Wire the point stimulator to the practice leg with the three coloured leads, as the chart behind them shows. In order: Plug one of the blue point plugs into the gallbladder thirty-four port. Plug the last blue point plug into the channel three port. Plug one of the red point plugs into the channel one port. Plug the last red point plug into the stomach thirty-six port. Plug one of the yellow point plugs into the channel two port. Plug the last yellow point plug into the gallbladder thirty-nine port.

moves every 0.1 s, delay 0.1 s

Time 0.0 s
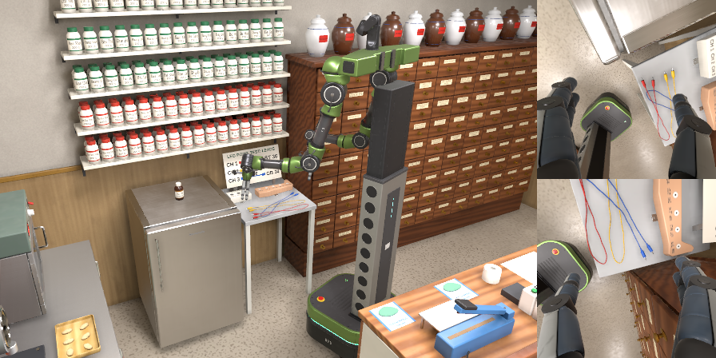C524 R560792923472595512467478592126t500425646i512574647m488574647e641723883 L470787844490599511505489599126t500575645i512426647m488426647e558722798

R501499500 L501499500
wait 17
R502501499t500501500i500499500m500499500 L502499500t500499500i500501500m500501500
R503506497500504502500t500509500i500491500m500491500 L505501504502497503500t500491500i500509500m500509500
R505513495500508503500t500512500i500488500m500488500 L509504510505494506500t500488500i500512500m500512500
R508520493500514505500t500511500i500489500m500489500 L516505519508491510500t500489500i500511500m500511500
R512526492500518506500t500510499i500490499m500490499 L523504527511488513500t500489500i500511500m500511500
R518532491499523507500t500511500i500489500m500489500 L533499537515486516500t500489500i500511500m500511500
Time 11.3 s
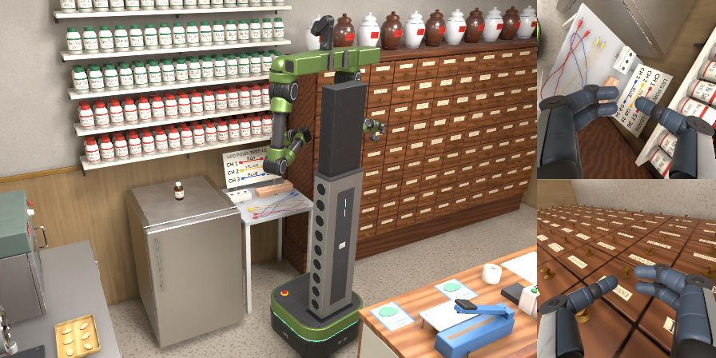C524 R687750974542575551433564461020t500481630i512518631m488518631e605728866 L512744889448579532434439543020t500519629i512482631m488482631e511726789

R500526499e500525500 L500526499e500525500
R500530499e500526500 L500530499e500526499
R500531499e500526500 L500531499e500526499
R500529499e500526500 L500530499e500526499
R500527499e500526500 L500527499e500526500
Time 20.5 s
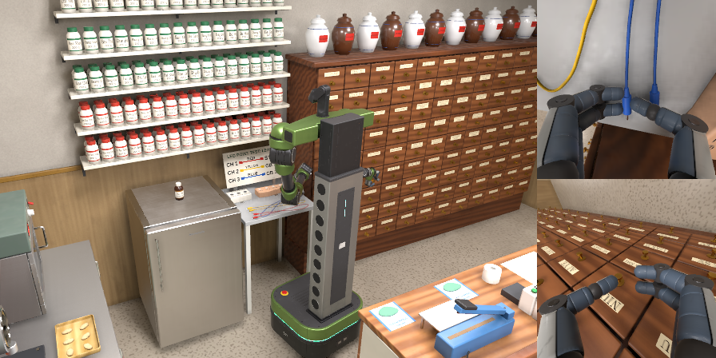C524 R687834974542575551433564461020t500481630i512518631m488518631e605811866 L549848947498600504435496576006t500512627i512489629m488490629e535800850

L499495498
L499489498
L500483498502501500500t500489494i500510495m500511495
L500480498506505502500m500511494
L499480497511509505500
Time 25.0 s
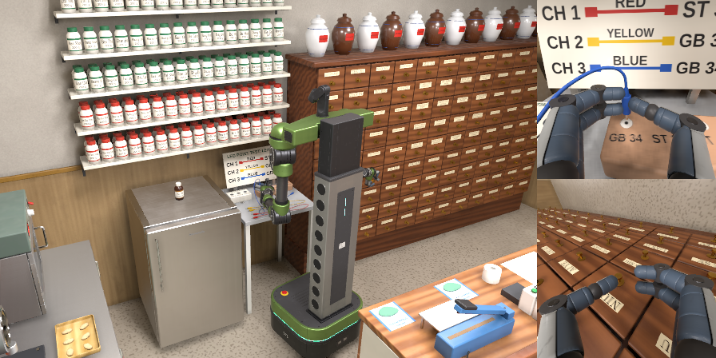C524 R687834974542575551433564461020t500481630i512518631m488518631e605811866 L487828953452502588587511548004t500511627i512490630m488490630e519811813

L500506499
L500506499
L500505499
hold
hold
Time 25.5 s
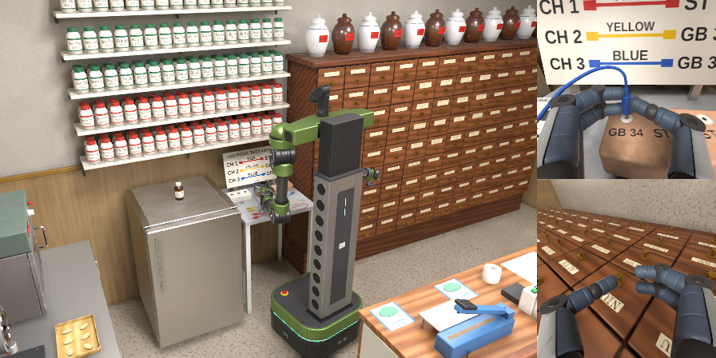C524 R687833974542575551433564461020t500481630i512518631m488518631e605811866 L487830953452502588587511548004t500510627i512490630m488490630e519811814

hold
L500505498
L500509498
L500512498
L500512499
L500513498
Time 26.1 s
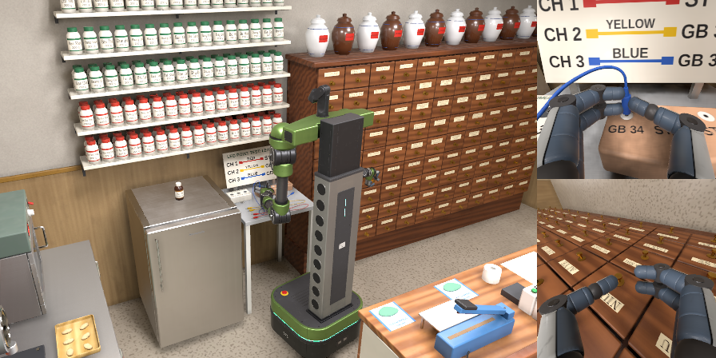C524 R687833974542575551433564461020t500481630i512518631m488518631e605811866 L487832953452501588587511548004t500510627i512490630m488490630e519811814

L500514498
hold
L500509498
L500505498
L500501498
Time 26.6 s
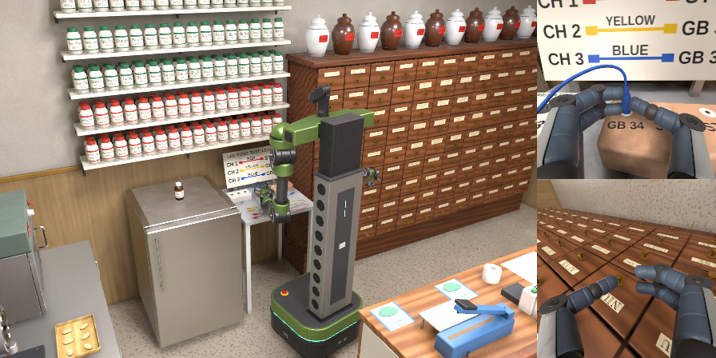C524 R687833974542575552433564461020t500481630i512518631m488518631e605811866 L487833953452501588587511548004t500510627i512489630m488490630e519811815

L500500498
hold
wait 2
Lt500491494i500509495m500509495
L501500498t500497498i500503498m500503498
Lt500501500i500499500m500499500
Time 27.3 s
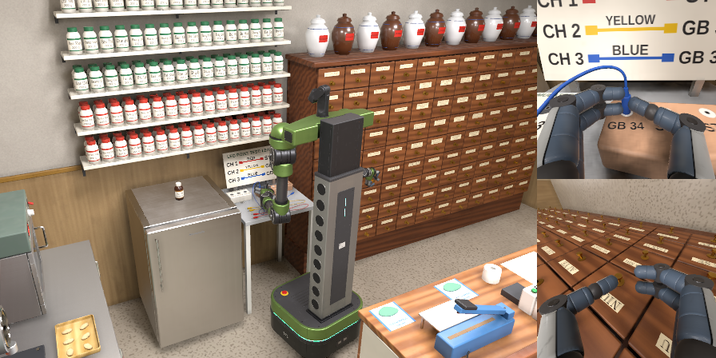C524 R687833974542575551433564461020t500481630i512518631m488518631e605811866 L487833953452502588587511548005t500511627i512489630m488489631e519811814

L501500497t500502500i500498500m500498500
L505498490t500503500i500497500m500497500
L508496483500499498500t500504500i500496500m500496500
L511491479502495493500t500505501i500495500m500493500
R500499499 L513486481503491485500
L519484485504487477500t500503502m500497500
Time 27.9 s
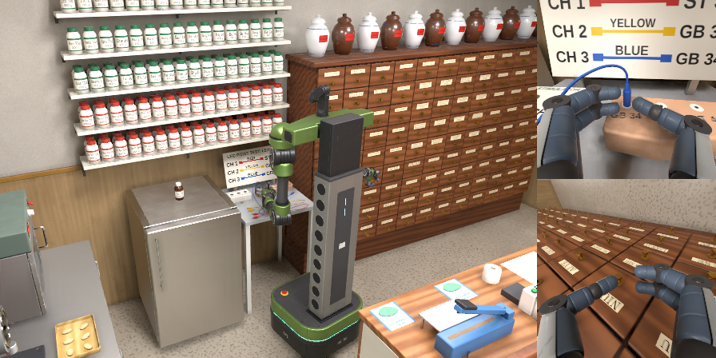C524 R687833974542575551433564461020t500481630i512518631m488518631e605811866 L490831947448505585585504552017t500517628i512483630m488482631e521811807

L526485489504486472500
L531488495504486469500
L533492499503486467500t500501500
L533494503502487467500
L532496504502487468500
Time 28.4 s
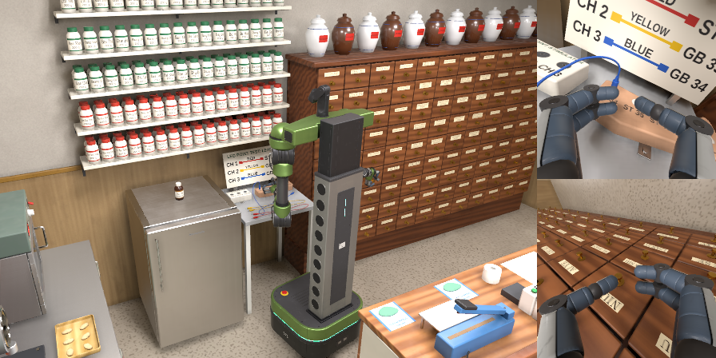C524 R687834974542575551433564461020t500481630i512518631m488518631e605811866 L502827945439527574566466567020t500519629i512482630m488482631e521811806

L531497504501487468500
L530497505501487469500
L530497504500486469500
L529497505499486469500
L528497504499485469500
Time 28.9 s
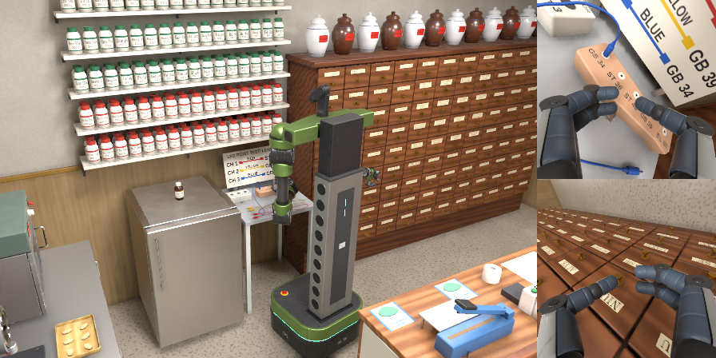C524 R687834974542575551433564461020t500481630i512518631m488518631e605811866 L514827947443552564534444576020t500519629i512482630m488482631e522811812

L528497504498485469500
L527497504498484470500
L527496504497483470500
L527497504496482471500
L527498504495482472500
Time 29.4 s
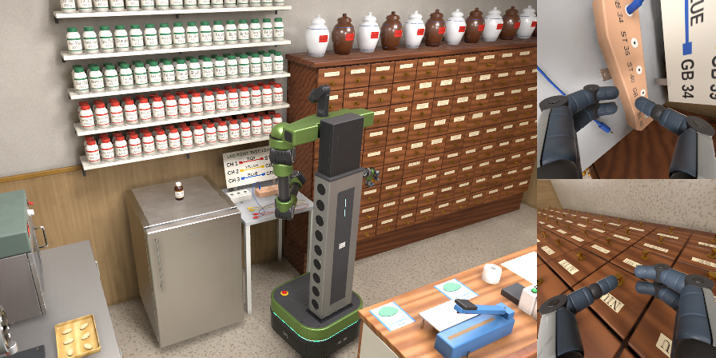C524 R687834974542575551433564461020t500481630i512518631m488518631e605811866 L526826949459576550489441580020t500519629i512482630m488482631e526809824

L527500504493481473500
L526501505492481473500
L525503505490480475500
L524506505488479477500
L520509504486479480500
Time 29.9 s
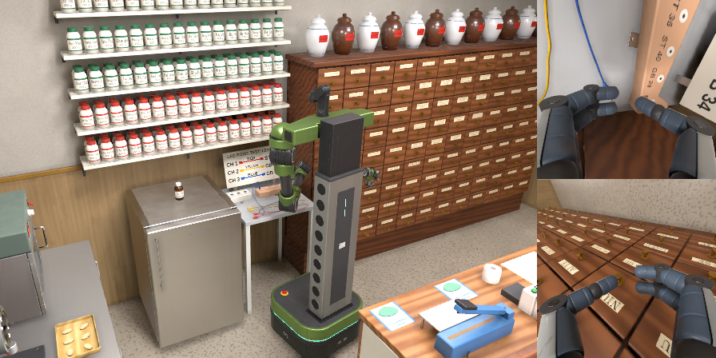C524 R687834974542575551433564461020t500481630i512518631m488518631e605811866 L538828951481593532447463576020t500519629i512482630m488482631e531805838

L516512503485480484500
L509512502485483488500
L505511501487486491500
L502508500490489494500
L501506499492492496500
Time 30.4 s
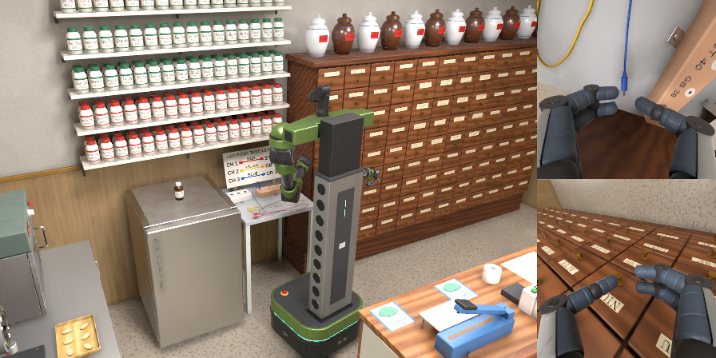C524 R687834974542575551433564461020t500481630i512518631m488518631e605811866 L543833952495599509423491563020t500519629i512482630m488482631e535798853

L500503499
hold
hold
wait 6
L499504499
L499508498500501500500
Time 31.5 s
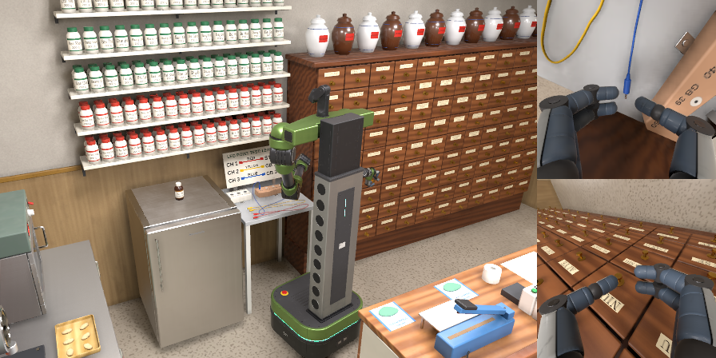C524 R687834974542575551433564461020t500481630i512518631m488518631e605811866 L544834952497600504420496559020t500519629i512482630m488482631e535795858

L499514498500502500500
L499517498500503500500
L499520498500503500500
L499522498500503500500
L500521498
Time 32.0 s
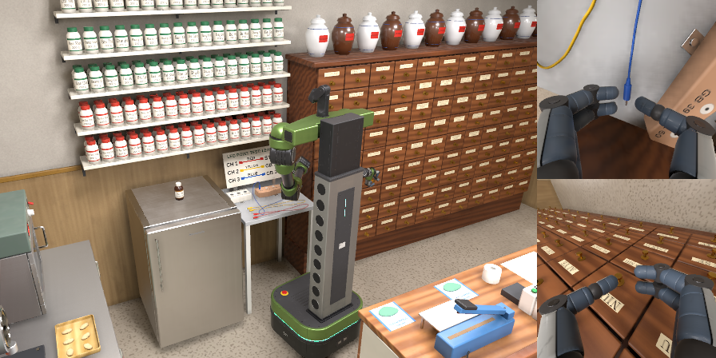C524 R687834974542575551433564461020t500481630i512518631m488518631e605811866 L543841952497600503422496562020t500519629i512482630m488482631e535796856

L500518498
L500514499
L500510499
L500506499
hold
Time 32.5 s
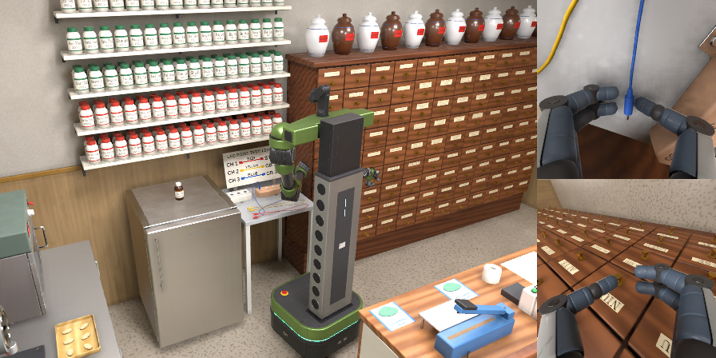C524 R687834974542575551433564461020t500481630i512518631m488518631e605811866 L543847951497600503422496563020t500519629i512483630m488482630e535797855

Lt500500501i500499501
hold
hold
Lt500496501i500504501m500504501
hold
Lm500504501
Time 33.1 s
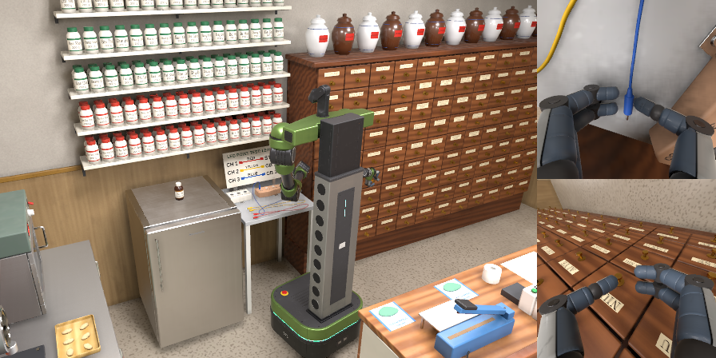C524 R687834974542575551433564461020t500481630i512518631m488518631e605811866 L543847952498600504422496563017t500517629i512484630m488483630e535797855

Lt500496501i500504501m500504501
Lt500496501i500504501m500504501
Li500504501m500504501
Lt500501501i500499500m500500501
Lt500495497i500503498m500504498
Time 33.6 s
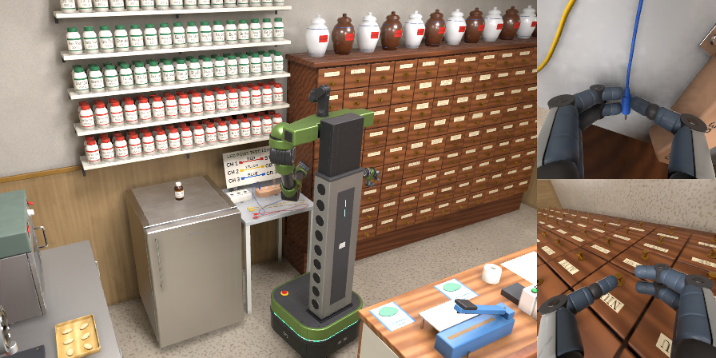C524 R687834974542575551433564461020t500481630i512518631m488518631e605811866 L543847952497600504422496563007t500513629i512489631m488488631e535796856

Lt500490493i500507495m500508495
Lt500486490i500511494m500511493
L499502498t500487492m500510495
L499498498t500488493
L499493498t500489494
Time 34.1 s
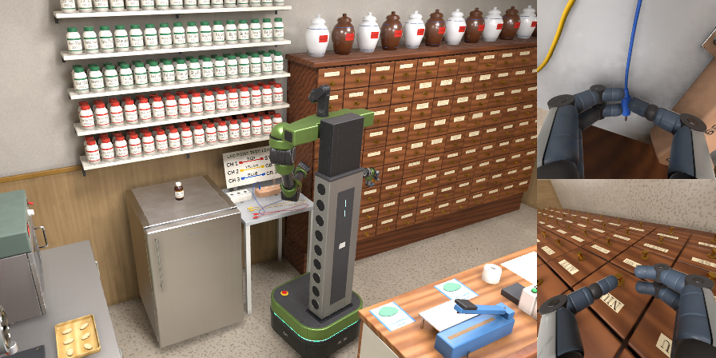C524 R687834974542575551433564461020t500481630i512518631m488518631e605811866 L543848952498600503422496563004t500510626i512489629m488489629e535797856

L499487498m500510495
L500482498503502501500
L500481498507506503500
L498479496512510507500
L496477494516514510500
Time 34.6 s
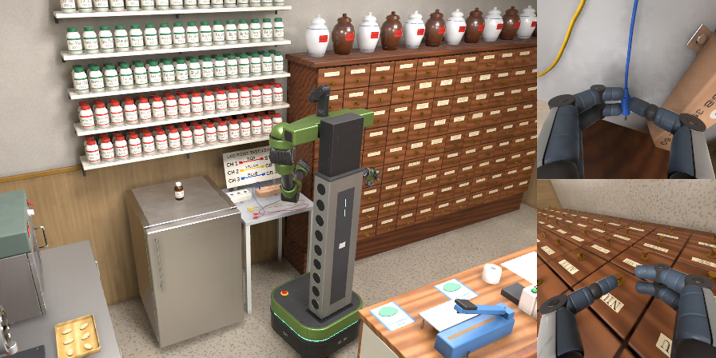C524 R687834974542575551433564461020t500481630i512518631m488518631e605811866 L543841951495599510426490567004t500510627i512489629m488489629e534799852

L492474492519517513500
L488473489519519517500
L482473486518519520500
L478475483516519523500
L474479481514518525500i500511494m500511494
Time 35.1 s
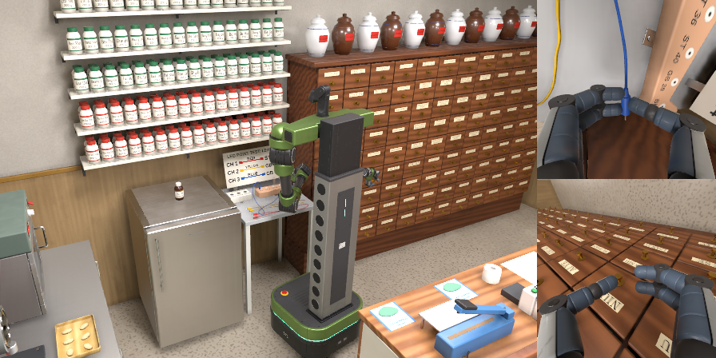C524 R687834974542575551433564461020t500481630i512518631m488518631e605811866 L538831948480591536449459576004t500510627i512489629m488489629e531805837

L471482479512517527500
L469484478510516529500
L467485478508515530500
L466486478507515531500
L465486479505514531500
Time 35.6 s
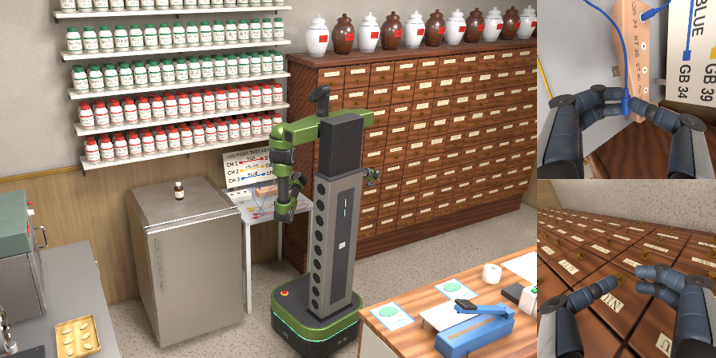C524 R687834974542575551433564461020t500481630i512518631m488518631e605811866 L524823939456569558494434575004t500510627i512490629m488489629e523811813

L464488480504512532500
L462489482502511532500
L459492484500509533500
L455495487499508533500
L453498490497507533500
